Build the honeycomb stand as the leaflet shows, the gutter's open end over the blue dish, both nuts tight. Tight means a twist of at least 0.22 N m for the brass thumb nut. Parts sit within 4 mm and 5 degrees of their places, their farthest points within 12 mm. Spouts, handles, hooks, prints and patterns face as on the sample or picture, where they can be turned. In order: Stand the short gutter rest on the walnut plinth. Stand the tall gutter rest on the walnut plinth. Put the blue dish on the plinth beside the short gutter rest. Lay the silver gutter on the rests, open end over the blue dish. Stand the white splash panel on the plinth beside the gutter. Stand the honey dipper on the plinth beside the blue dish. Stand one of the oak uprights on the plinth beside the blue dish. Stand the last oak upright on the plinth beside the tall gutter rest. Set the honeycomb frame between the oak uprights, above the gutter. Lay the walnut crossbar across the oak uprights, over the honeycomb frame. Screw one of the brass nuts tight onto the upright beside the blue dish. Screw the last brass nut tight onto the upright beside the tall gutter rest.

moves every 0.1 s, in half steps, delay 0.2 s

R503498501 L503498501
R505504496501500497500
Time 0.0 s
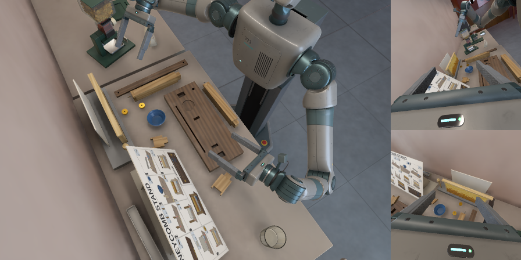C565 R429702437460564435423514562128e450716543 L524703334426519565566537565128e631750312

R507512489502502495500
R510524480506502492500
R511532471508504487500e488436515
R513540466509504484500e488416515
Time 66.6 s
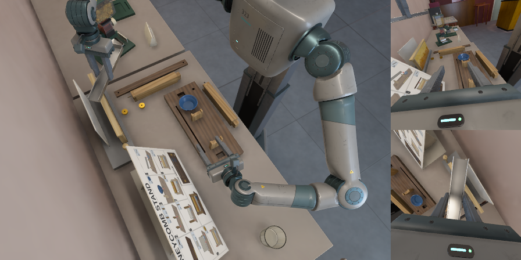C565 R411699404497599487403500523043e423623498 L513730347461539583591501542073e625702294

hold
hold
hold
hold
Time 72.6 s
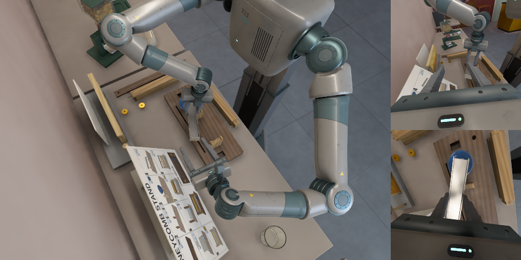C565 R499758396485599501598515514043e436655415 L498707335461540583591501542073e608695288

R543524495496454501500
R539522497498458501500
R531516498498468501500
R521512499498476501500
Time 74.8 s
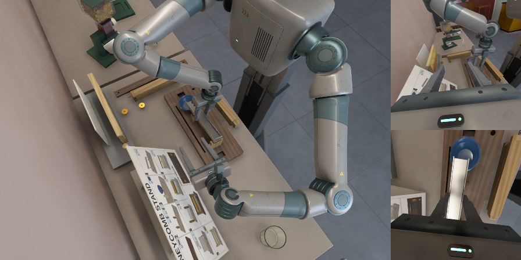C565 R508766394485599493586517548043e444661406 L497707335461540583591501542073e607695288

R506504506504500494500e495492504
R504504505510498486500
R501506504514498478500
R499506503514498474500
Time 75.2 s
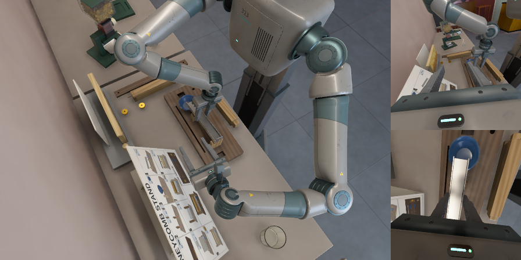C565 R509768395487599495586514548043e444661406 L497707335461540583591501542073e607695288

R501508502510500480500
R500508500
R501510502
R501512502
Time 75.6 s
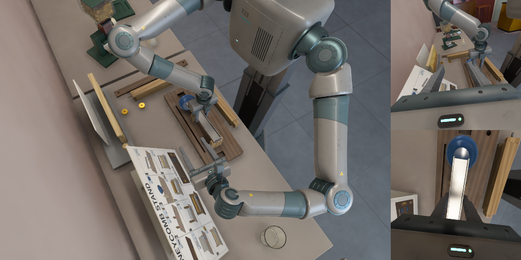C565 R509769395499600502587500549043e439659411 L497707335461540583591501542073e607695288

R501514502
R501514502e500520506
R499514504e498526511
R499516504
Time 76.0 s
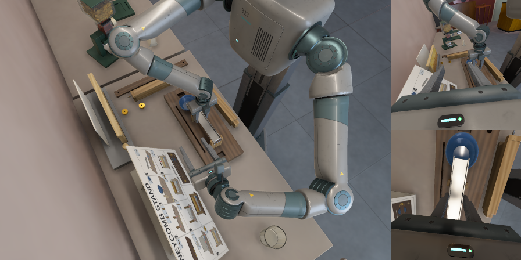C565 R509771394499600501587500549043e439661412 L498707335461540583591501542073e607695288

R499498503500500500500e499492498
Re502490495
hold
hold
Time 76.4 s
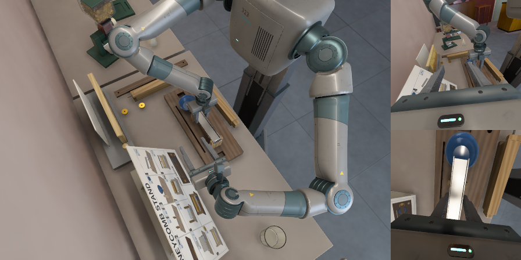C565 R509771394499600501587500549043e439661412 L497707335461540583591501542073e607695288

hold
hold
R501498504500500500512
hold
hold
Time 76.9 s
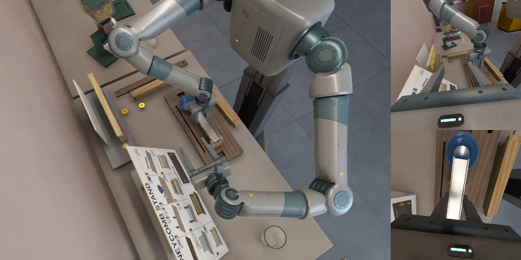C565 R509771394499600501587500549043e439661412 L497707335461540583591501542073e607695288

hold
R499496504
R499486504
R499472503
R501450502
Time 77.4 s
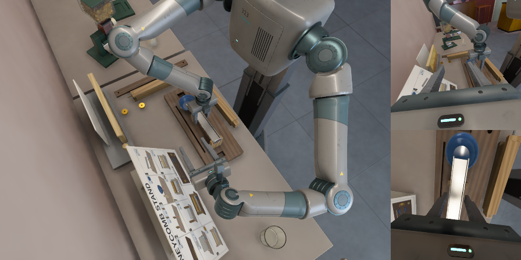C565 R509770394499600501587500549055e439660412 L497707335461540583591501542073e607695288

R501436502
R501438504
R501452502
R501472504
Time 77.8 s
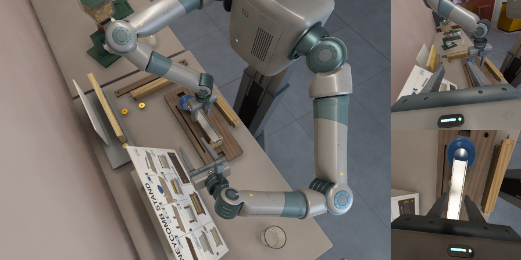C565 R509762394499600501587500549055e438653412 L497707335461540583591501542073e607695288

hold
hold
hold
R495494504500504500500 L498496501499496498500
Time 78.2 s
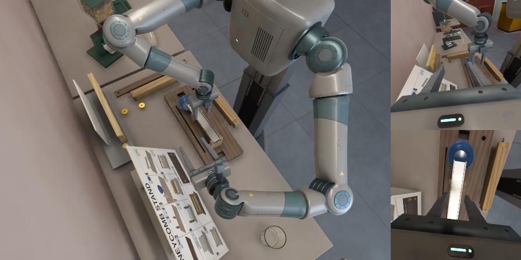C565 R509759394499600501587500549055e438651412 L497707335461540583591501542073e607695288

R489490504499510498500 L496492499497492497500
R476480504497518497500 L490488495494484494500
R465472504494528496500 L484484491492476488500
R453462506492536494500 L479478484490466484500
R444456505490544495500 L476474479488460483500
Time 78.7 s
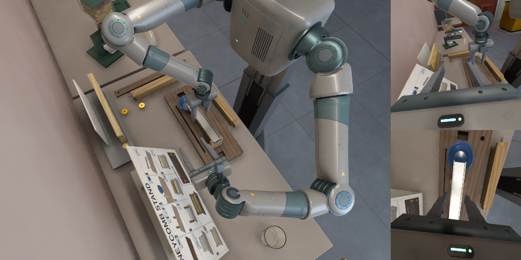C565 R507757394500600501590500544055e435649417 L496707334457542580588499547073e609693287

R441452506489546493500 L475472477488456483500
R439450507491548493500 L473472478488454485500
R438450505490548491500e459464606 L474470475489452487500
R438450505492550490500 L474470475491452486500
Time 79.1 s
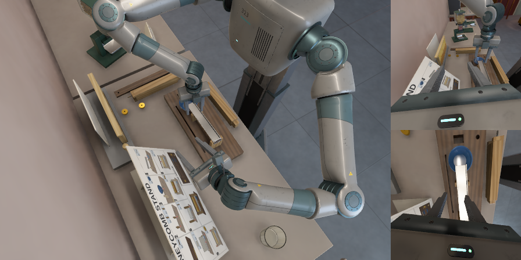C565 R498750395503600495598498522055e426644432 L492703330446551567576495565073e612686284

R438450505492550490500 L474470475492452488500
R438450505492548488500 L474468475492452490500
R439450507493548487500 L474468473493450492500
R436450506493548487500 L475468473493450492500
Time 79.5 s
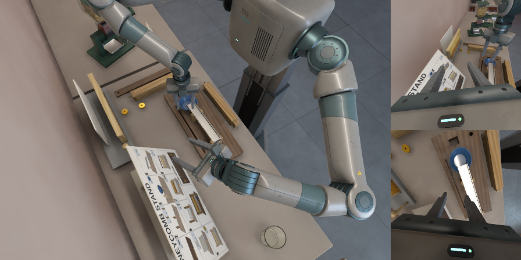C565 R488742395506599489600493495055e421639449 L488699326435559548556494583073e613680282

R436456506493548487500 L475468473494450494500
R434462506493548486472 L478468474494450496500
R431472508495548485500e496494601 L477468472495450498500
R428482506495548485500e497498599 L477466472495450498500
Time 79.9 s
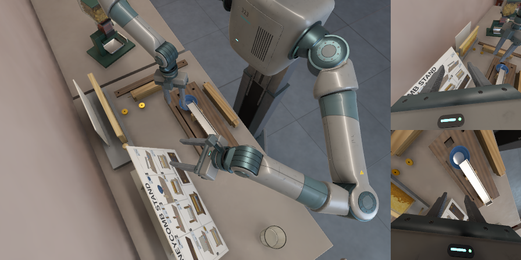C565 R478735396510598483594486469054e418636467 L484694321427564526531496595073e610676281

R424490506495548485500e502506589 L481468475496452499500
R424494506494546483500e503512588 L483470476494458502500
R422496506496546482500e504512583 L488478483496466501500
R422496506496546482500e508512569 L492482488496476501500
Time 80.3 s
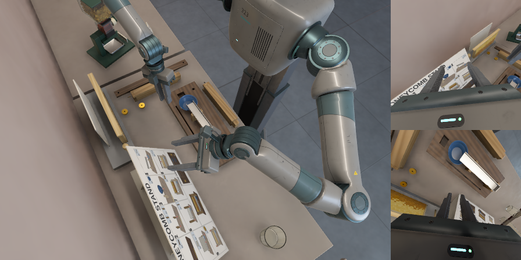C565 R466732397513597477581476446027e418636483 L480689317424565504504498600073e603676280

R422496506498546482500
R424498506497546480500
R424498506497546480500
R424498506497546480500
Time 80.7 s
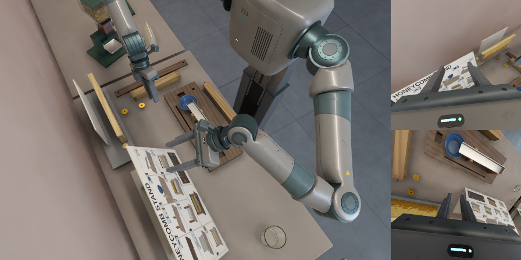C565 R453731397517594472562468428027e420638494 L479687315424564493491500600073e598676280

R424496508499546479500
R424496508498546477500
R424496506498546477500
R423496504500544477500
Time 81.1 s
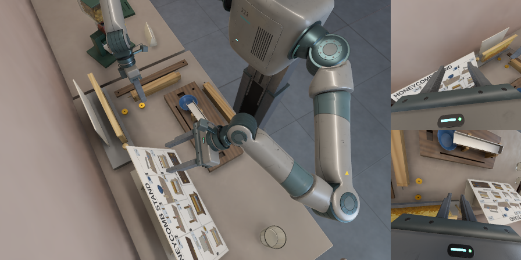C565 R441731398520592466537461416027e421641502 L479687315424564493491500600073e598676280

R424498506500544477500
R422498506500544477500e503506508
R424496506500544475500e501506504
R424496506501542474500e499508498
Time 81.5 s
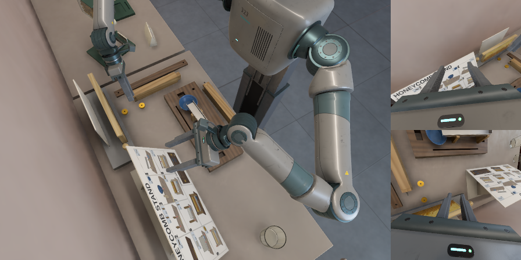C565 R428731399523589461510458410027e422643506 L479687315424564493491500600073e598676280

R424494506501542474500
R424496506501542474500
R424498506503542471500
R424500506503542471500
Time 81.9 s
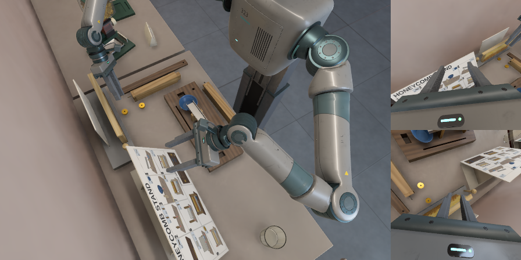C565 R415731400526586455482459411027e423644507 L479687315424564493491500600073e598676280

R424502506503540471500
R424504506503540471500
R424506506504540469500
R425506505504540469500
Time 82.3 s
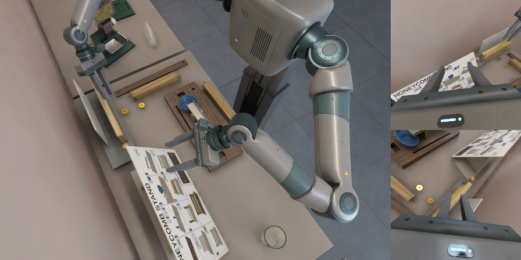C565 R402731401529582450456465417027e422648505 L479687315424564493491500600073e598676280

R425506503504538469500
R425508505504538469500
R425506505506538468500
R425506505506538468500
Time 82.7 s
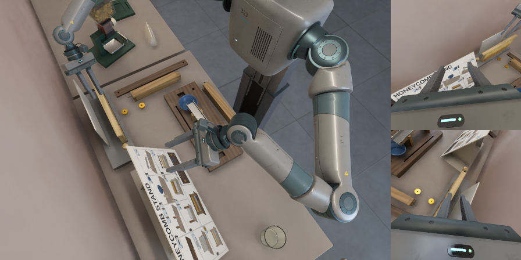C565 R390733402532577445434477428027e421652499 L479687315424564493491500600073e598676280

R432506505506534468500
R438504505505530473500
R455504503503522480500
R469500502502516487500
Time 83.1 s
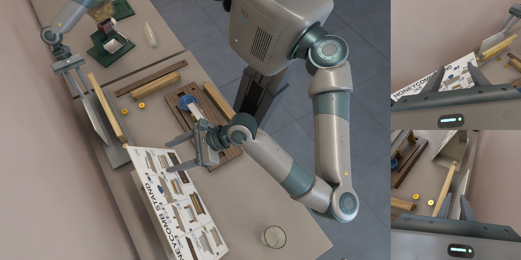C565 R378734403535573441418493443027e419657490 L479687315424564493491500600073e598676280

R485500501
R494498502501504497500
hold
hold
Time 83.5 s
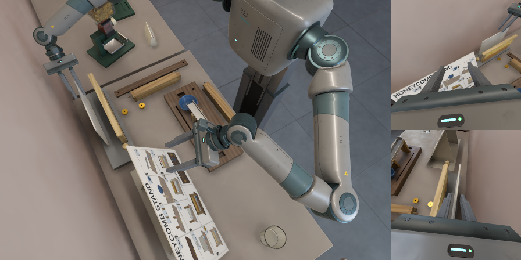C565 R372735403535571439413500450027e419660485 L479687315424564493491500600073e598676280

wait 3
R504496501
R506496498 L506500500
hold
R506496498 L506498498
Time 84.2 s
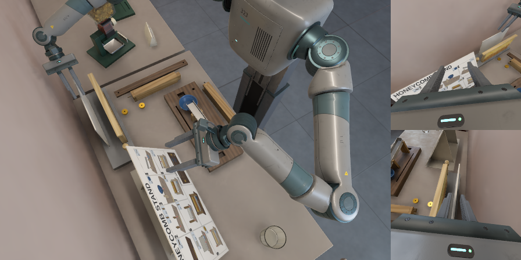C565 R372735403535571439413500450027e419659485 L479687315424564493491500600073e598676280

L504498499
R504496501
hold
hold
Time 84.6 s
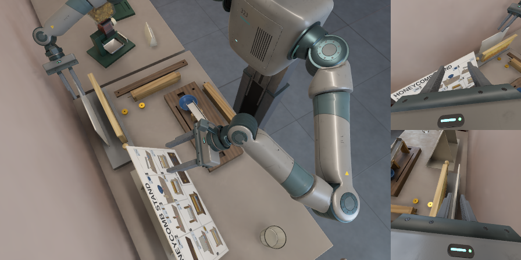C565 R372735403535571439413500450027e419659485 L479687314424564493491500600073e599676280

R507504495
R509512490
R516528479e501516472
R520540472e500524464
R523548469e502526463
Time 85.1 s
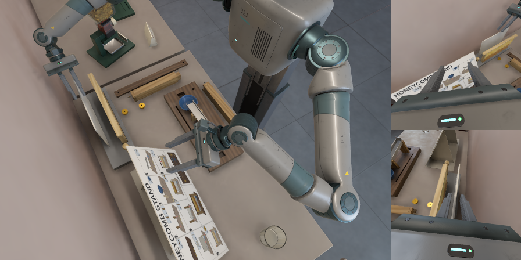C565 R373736401535571439413500450027e419660484 L479687314424564493491500600073e599676280

R523548469
R519538474
R515526482
hold
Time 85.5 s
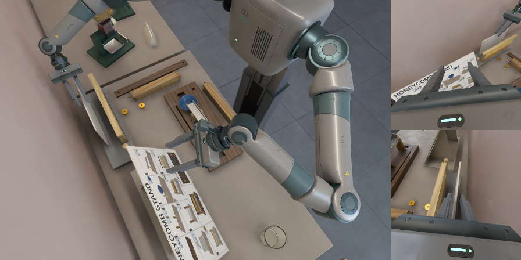C565 R376744396535571439413501450027e419664480 L479687314424564493491500600073e599676280

hold
hold
R504498501500500500473
hold
hold
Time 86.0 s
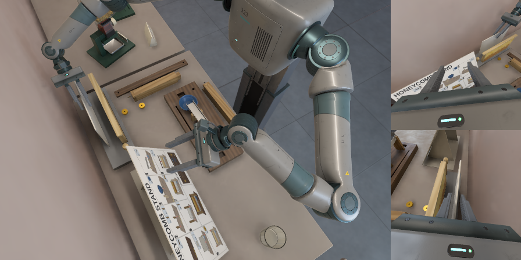C565 R377746395535571439413500450027e419665479 L479687314424564493491500600073e599676280

hold
hold
hold
hold
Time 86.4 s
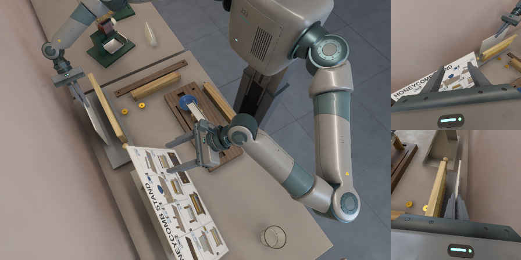C565 R376746395535571439413500450005e419665480 L479687314424564493491500600073e599676280

R504492501
R504486501
R504472501
R504456501
R504440505
R502430512
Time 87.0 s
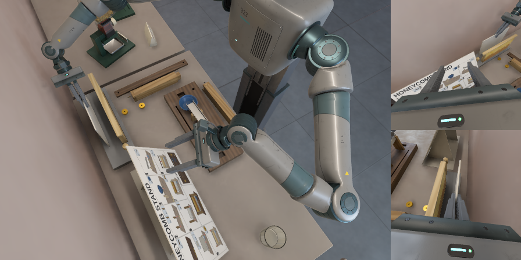C565 R376745395535571439413500450005e419664480 L479687314424565493491500600073e599676280

R497422529499500498500
R493416545
R486410569497500499500
R481408590
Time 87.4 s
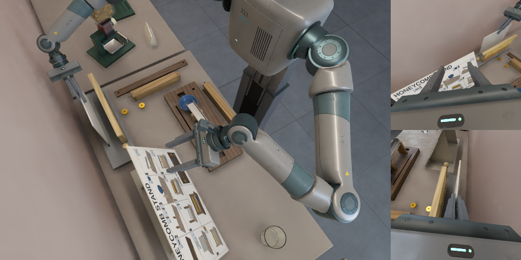C565 R376734397535571439413501450005e419657486 L479687314424564493491500600073e599676280

R479404603
R477404608e510456558 Le496502501
R477402610e512458553
R477404610e512462545
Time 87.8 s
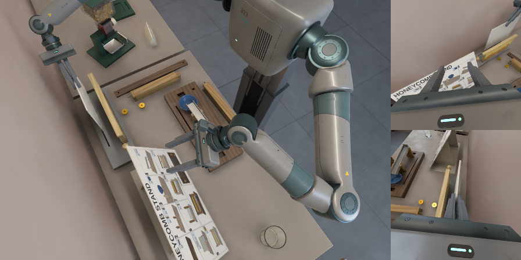C565 R373720411536571439413501450005e420650497 L479687314424564493491500600073e599676280

R486408605497500499500e514466546
R498416596
R525432576
R555452555
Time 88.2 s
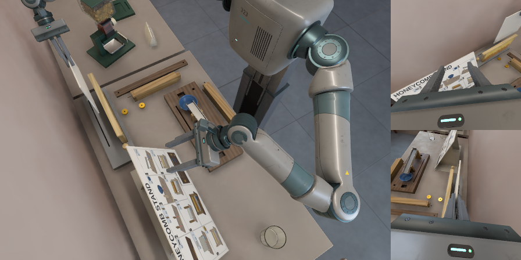C565 R369706429536570438413501450005e423644506 L479687314424565493491500600073e599676280

R594476531
R621494512
R640504499
R649510494
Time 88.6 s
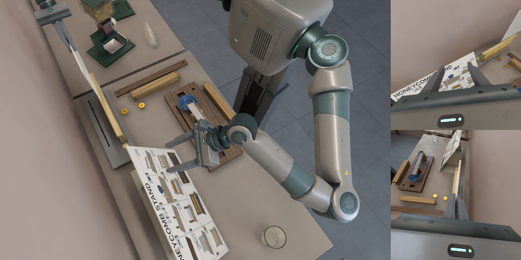C565 R375700437535570438413501451005e427641518 L479687314424565493491500600073e599676280

R650512492497498499500
R652512491
R652512491497498497500
R652514491
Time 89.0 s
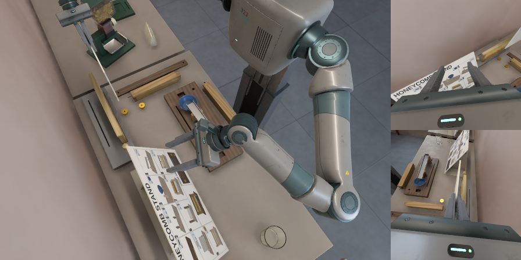C565 R397702437535570438413500451005e437643535 L479687314424564493491500600073e599676280

R648518486
R643520477
R637526460
R629532446499500498500
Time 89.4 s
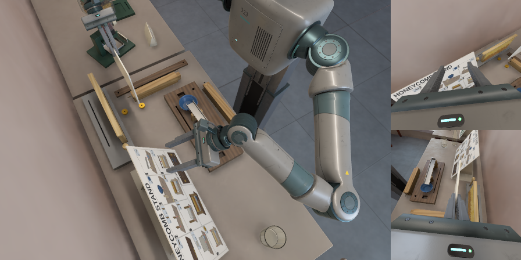C565 R423705434536569437413500451005e447647548 L479687315424564493491500600073e599676280

R625540433
R620542426e463498460
R619544422497498499500e450496443
R616546421e440494428
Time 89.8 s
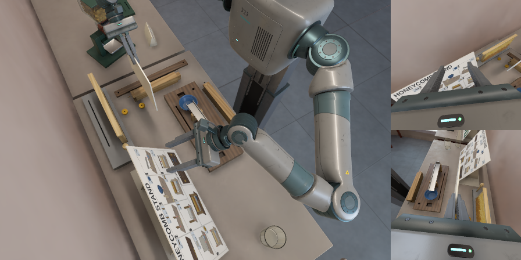C565 R443711426536569437413500451005e445647547 L479687314424564493491500600073e599676280

R616548419e434496411
R616548419499500498500
R616546421
R617544423e434530379
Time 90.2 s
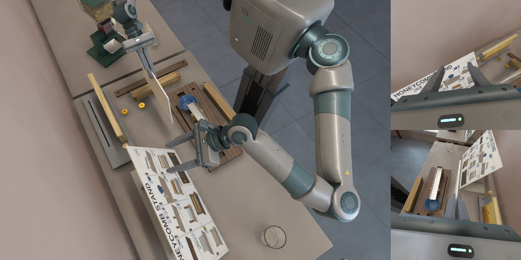C565 R461719413536568436413499451005e436647535 L479687314424565493491500600073e599676280

R615542423e441554375
R615542423499498496500e451578373
R609540425e462590375
R601538430e476598383
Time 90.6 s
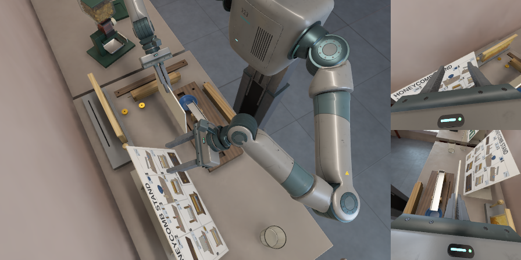C565 R478727400536569437413500451005e426653516 L479687314424565493491500600073e598676280

R582528443497500497500e488584405
R559520458
R538510476
hold
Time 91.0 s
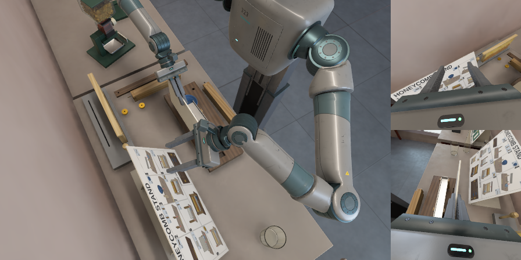C565 R492733390537568436413500450005e423667501 L479687314424564493491500600073e599676280

hold
hold
R503498501
hold
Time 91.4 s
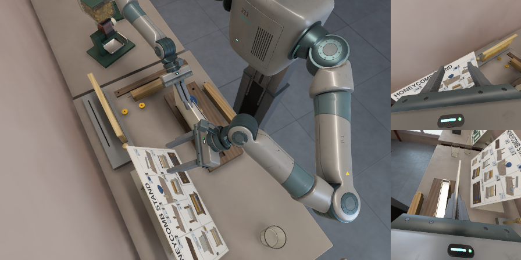C565 R496734387537567436413501451005e423670498 L479687314424564493491500600073e599676280

hold
hold
R501500502
hold
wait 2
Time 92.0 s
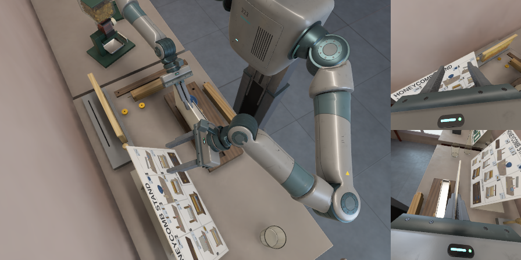C565 R495734387537567436413501450005e423670498 L479687314424564493491500600073e599676280

hold
R503498503
R503502503499500503500
R504508505
R504510505
R503512503
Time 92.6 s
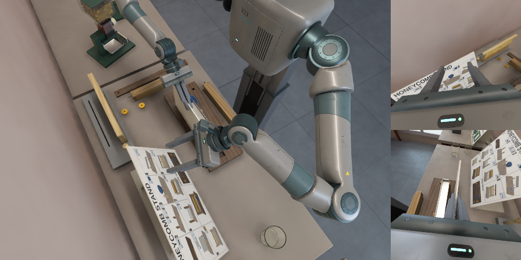C565 R495735388536567436413500451005e423671499 L479687314424564493491500600073e599676280

R501512502
R501512504
R500508506
R499504509
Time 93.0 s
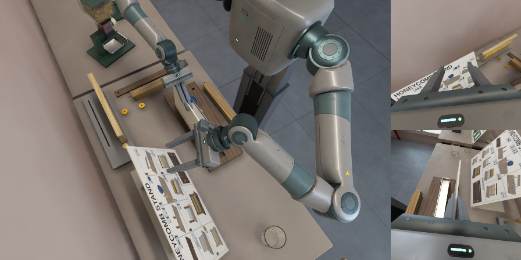C565 R495738388536567436413499450005e424672499 L479687314424564493491500600073e599676280

R500502506503500501500
R503504501503500503500
R505506496506500504500
R506508494508500504500
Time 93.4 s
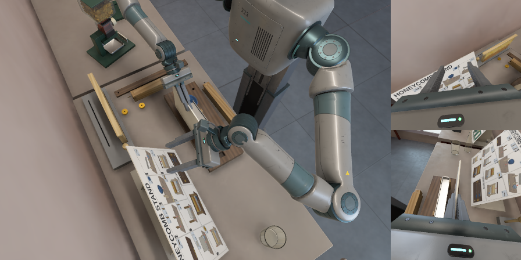C565 R495739388536568436413499450005e424673499 L479687314424564493491500600073e599676280

R506508494508500504500
R507508495
R506508498503500503500
R504510501
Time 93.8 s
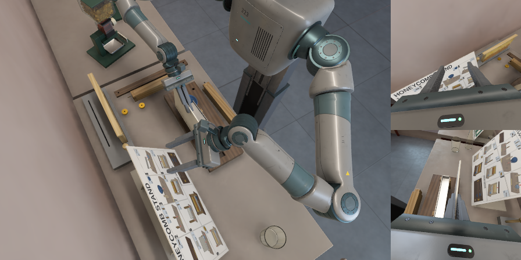C565 R496740387535570438413500450005e424674496 L479687314424564493491500600073e599676280

R503512501
R501514502
R501512502e499498490
R501512502e499498490
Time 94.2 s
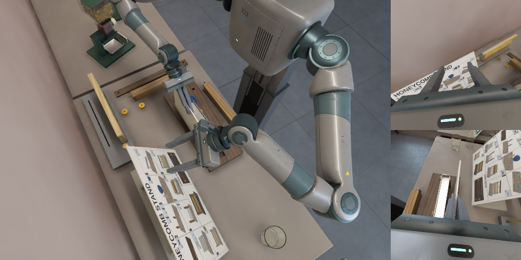C565 R496743386535571439413499450005e424676494 L479687314424564493491500600073e599676280

R503512501503500501500e498500488
R503512501
R503512503
R501512504
